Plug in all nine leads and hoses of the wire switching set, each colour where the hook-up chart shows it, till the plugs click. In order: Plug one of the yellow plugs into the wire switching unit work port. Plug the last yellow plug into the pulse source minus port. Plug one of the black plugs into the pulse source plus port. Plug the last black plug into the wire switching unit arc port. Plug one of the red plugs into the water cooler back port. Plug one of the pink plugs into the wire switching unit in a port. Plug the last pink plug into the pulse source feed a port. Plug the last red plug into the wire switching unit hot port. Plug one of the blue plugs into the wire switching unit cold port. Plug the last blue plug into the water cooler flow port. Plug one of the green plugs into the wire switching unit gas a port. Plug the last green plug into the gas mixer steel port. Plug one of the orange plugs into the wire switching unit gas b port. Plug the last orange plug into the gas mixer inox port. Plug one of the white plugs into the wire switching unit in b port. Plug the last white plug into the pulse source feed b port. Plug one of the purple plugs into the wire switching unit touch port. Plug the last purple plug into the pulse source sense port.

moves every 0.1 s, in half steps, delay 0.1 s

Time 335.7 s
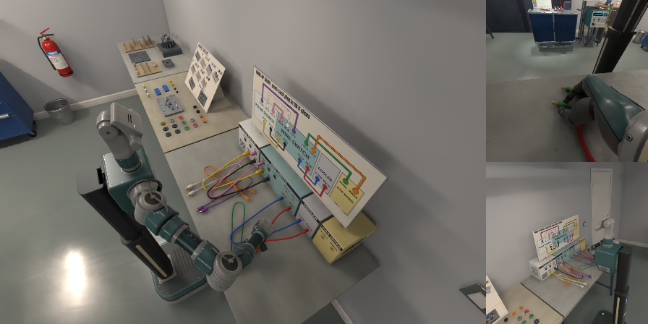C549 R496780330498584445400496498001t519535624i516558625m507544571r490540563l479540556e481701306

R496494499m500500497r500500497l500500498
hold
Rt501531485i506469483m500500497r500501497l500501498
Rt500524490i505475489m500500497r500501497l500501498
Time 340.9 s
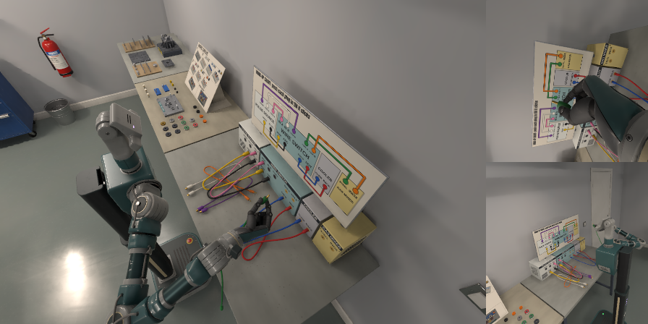C549 R512663347523473594588547492001t519536624i516559625m507545562r490543555l478542550e413702271

R465594559480472520500
R469594559476474519500
R474594559474476518500
R479594561470480517500e536474496
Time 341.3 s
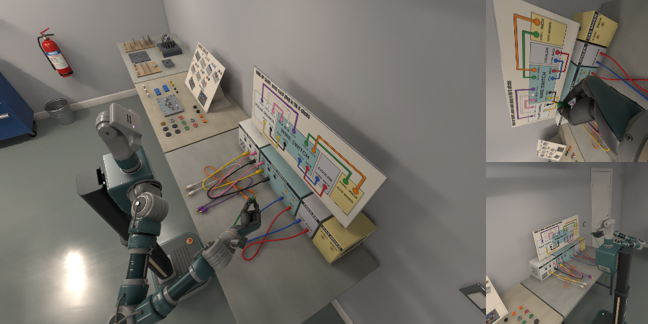C549 R504684359506487599581559503001t519536623i516559625m507545562r490543555l478542550e414702271

R486596561467482513500
R492594561465486508500
R498594561464490506500t502536481i509462477
R508592563463494501500
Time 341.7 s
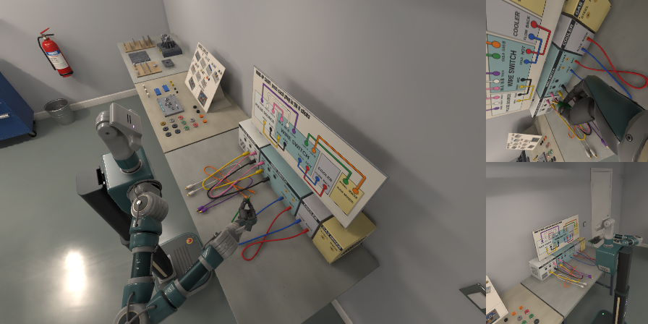C549 R501705371493509599574567499001t519536623i516559625m507545562r490543555l478542550e423695270

R521590563460500500500
R534586564460506500500
R544580564460512500500
R555572559460520498500
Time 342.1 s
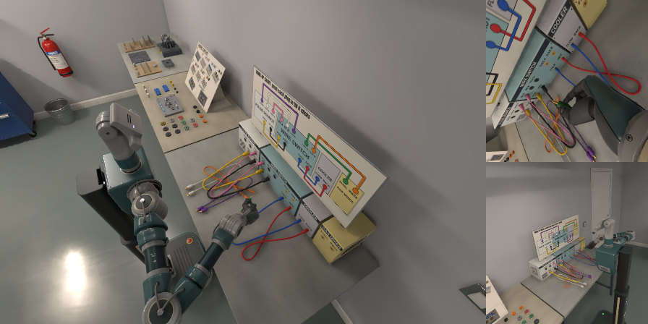C549 R505725384491536593574565482001t519536624i516559625m507545562r490543555l478542550e446686275

R561560555463526497500
R562550551467532496500
R562542547469536497500
R565534544471536498500
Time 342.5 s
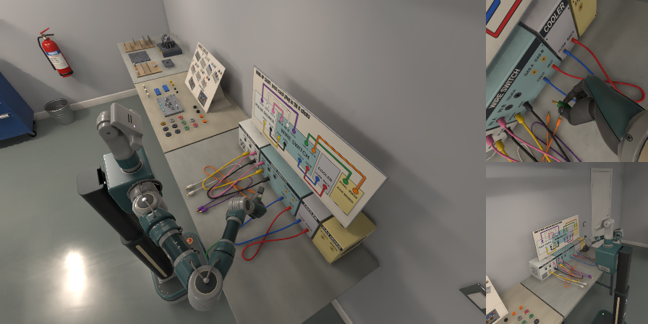C549 R518740395506559581569556454001t519536624i516559625m507545562r490543555l478542550e472684292

R567530544471536498500
R568530547470536495500
R571526550469532493500
R564520545470524489500
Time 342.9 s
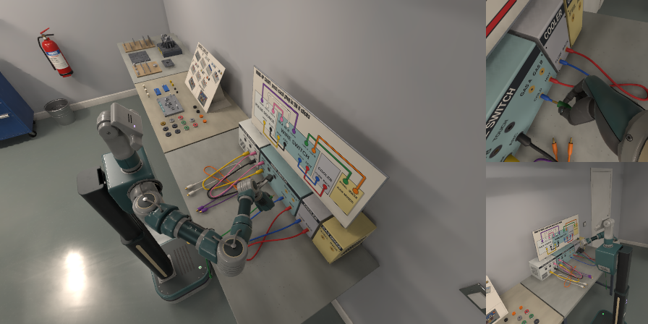C549 R533748404526574563554543428001t519536624i516559625m507545562r490543555l478542550e489684316

R549512533476516489500
R531504520484510492500t501536481
R512500507t500533483i508464479
R501500503496502499500t499526489i506470485m500501499
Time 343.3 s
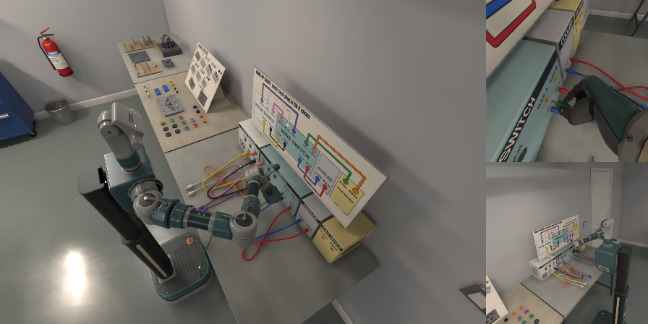C549 R545752411538581545546526415001t519536624i516559625m507545562r490543555l478542550e496685335

Rt498518493i504478490r500501499l500501499
Rt498516494i504481492
Ri502481492l501500500
R497498501t502518494m500499501r500500501l501499501e502466507
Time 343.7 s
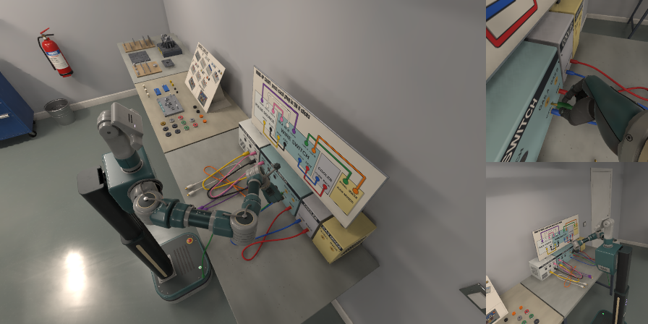C549 R546752411539582543546524414002t516535624i520559625m507546562r490544555l478543550e496685336

Re502466507
Rt505519494e502466507
Re502466507
Re502466507
